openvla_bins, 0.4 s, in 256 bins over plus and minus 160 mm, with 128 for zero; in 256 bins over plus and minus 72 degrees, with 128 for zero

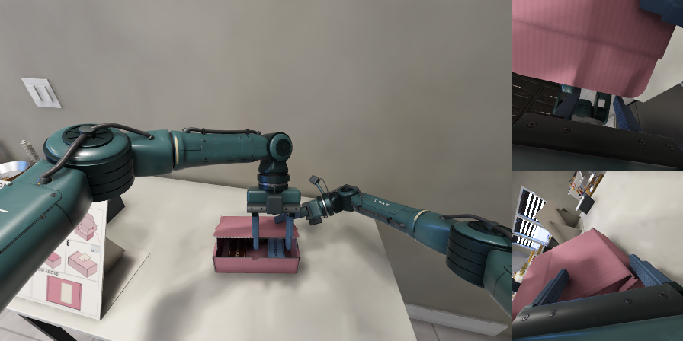R 80 147 647, -93 31 21, 25 12 96, 110. L 36 159 457, -1 100 9, 100 1 0, 60. Base. Camera 1360, 0 -84 -55

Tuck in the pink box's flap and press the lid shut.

128 128 128 128 128 128 254 127 131 129 128 128 128 138 128 128 128
